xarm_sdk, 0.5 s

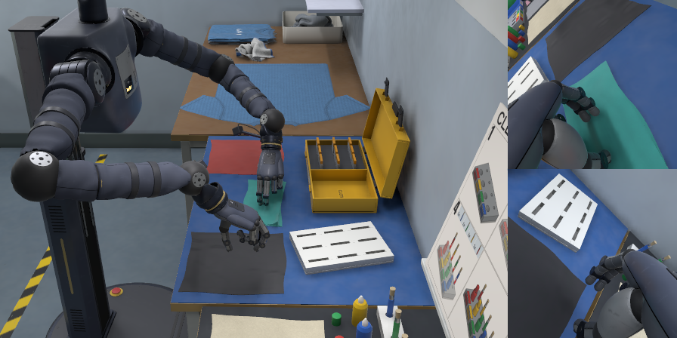R 457 -365 123, 1 0 -100, 98 19 1, 46, tips 15 16 124, 24 78 125, 6 77 125, -10 40 66, -22 39 60. L 481 20 23, -1 0 -100, 1 100 0, 46, tips 15 -17 124, 24 -77 125, 6 -77 125, -10 -40 66, -21 -39 60. Base. Camera 583 -1496 946, -8 87 -48, 100 8 -1
right.set_servo_cartesian([456.5, -365.1, 123.2, 179.7, 0.0, 101.2])
right.set_gripper_position(408)
right.move_thumb(14.8, 16.3, 124.3)
right.move_index(23.7, 77.7, 125.0)
right.move_middle(6.2, 77.1, 125.1)
right.move_ring(-9.9, 40.4, 66.2)
right.move_little(-21.7, 39.1, 59.7)
left.set_servo_cartesian([480.6, 19.8, 22.8, -180.0, -0.5, 179.4])
left.set_gripper_position(403)
left.move_thumb(15.0, -16.7, 124.3)
left.move_index(23.9, -77.1, 125.2)
left.move_middle(6.3, -77.3, 125.1)
left.move_ring(-9.9, -40.1, 66.0)
left.move_little(-21.4, -39.1, 59.5)
base.move(0.0, 0.0, 0.0)

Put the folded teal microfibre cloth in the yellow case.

right.set_servo_cartesian([456.7, -365.2, 123.1, 179.7, 0.0, 101.2])
right.set_gripper_position(411)
right.move_thumb(14.9, 15.9, 124.3)
right.move_index(23.7, 77.7, 124.9)
right.move_middle(6.1, 77.2, 125.0)
right.move_little(-21.6, 39.1, 59.8)
left.set_servo_cartesian([480.8, 20.0, 17.1, -180.0, -0.4, 179.4])
left.move_thumb(15.1, -16.7, 124.3)
left.move_index(23.9, -77.2, 125.1)
left.move_middle(6.3, -77.4, 125.1)
left.move_ring(-10.0, -40.4, 65.4)
left.move_little(-21.1, -39.0, 58.8)
